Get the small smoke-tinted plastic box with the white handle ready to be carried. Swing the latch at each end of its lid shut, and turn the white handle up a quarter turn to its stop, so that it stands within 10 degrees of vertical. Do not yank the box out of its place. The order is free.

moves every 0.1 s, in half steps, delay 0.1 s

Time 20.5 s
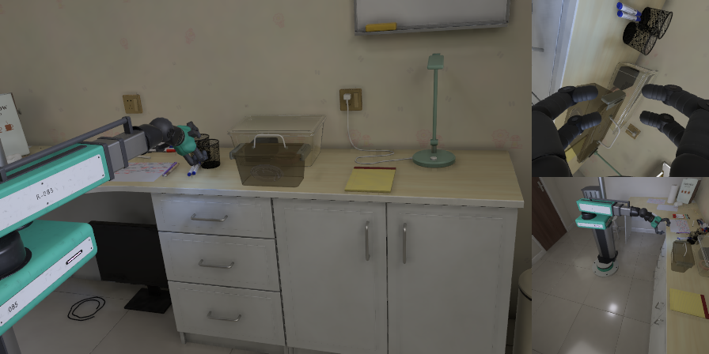C521 R431629667527551582475422557047t518468631i518531631m482531631r482468631e404598594

hold
hold
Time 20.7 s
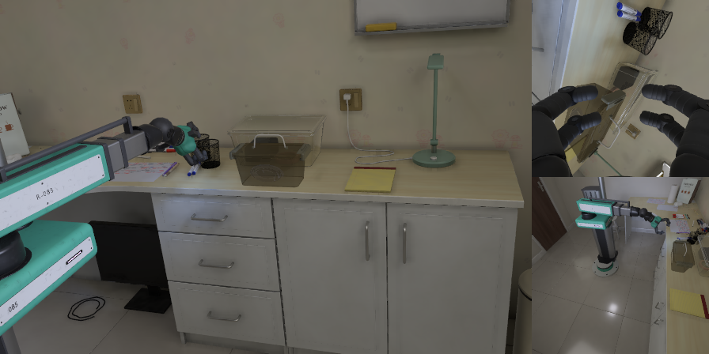C521 R431629667527551582475422557047t518468631i518531631m482531631r482468631e404598594

hold
hold
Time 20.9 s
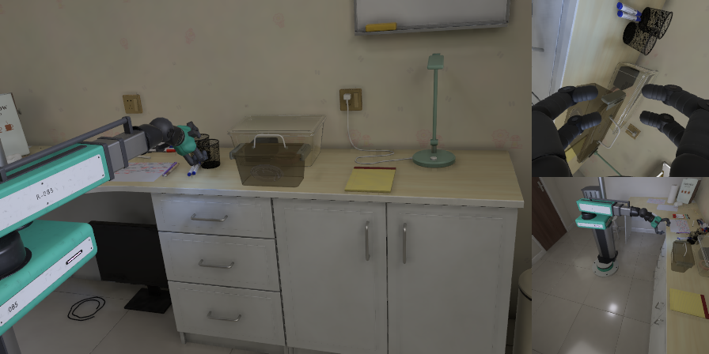C521 R431629667527551582475422557047t518468631i518531631m482531631r482468631e404598594

done
